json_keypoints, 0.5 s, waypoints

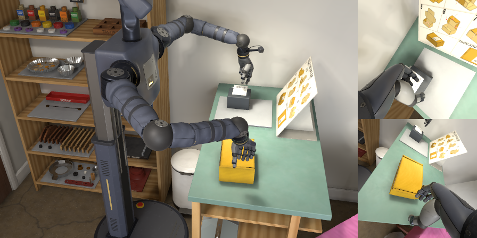R 520 -159 1002, -4 -13 -99, 22 97 -14, 50, tips 15 14 124, 21 79 125, 4 79 125, -13 80 122, -28 81 109. L 455 504 1011, -9 -46 -88, -33 -82 46, 20, tips 15 -23 125, 15 -71 125, 6 -44 74, -9 -40 66, -21 -39 60. Base. Camera 648 -1350 1951, -25 81 -54, 96 28 -2
{"right": {"points": [524.7, -143.1, 1120.9, 512.8, -193.0, 1006.9, 527.9, -125.3, 997.2], "thumb": [15.0, 13.9, 124.1], "index": [21.2, 78.8, 125.0], "middle": [4.3, 79.1, 125.1], "ring": [-12.7, 80.2, 121.9], "little": [-27.6, 81.4, 108.9]}, "left": {"points": [466.3, 559.3, 1117.2, 448.6, 487.6, 1020.6, 461.6, 520.2, 1002.2], "thumb": [14.9, -22.7, 124.6], "index": [15.1, -71.1, 125.1], "middle": [6.4, -43.5, 74.3], "ring": [-9.5, -39.7, 65.8], "little": [-20.8, -39.5, 59.5]}, "base": [0.0, 0.0, 0.000]}

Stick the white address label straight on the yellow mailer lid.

{"right": {"points": [524.7, -143.1, 1120.9, 512.8, -193.1, 1006.9, 528.0, -125.4, 997.2], "thumb": [15.0, 13.2, 124.3], "middle": [4.4, 79.3, 125.0], "ring": [-12.7, 80.3, 121.9], "little": [-27.5, 80.8, 108.8]}, "left": {"points": [429.1, 665.5, 1103.0, 430.4, 580.8, 1015.7, 430.7, 613.0, 993.2], "thumb": [14.8, -22.6, 124.6], "index": [14.9, -71.2, 125.1], "middle": [6.6, -43.5, 74.7], "ring": [-9.5, -39.6, 65.8], "little": [-21.5, -39.5, 59.5]}}
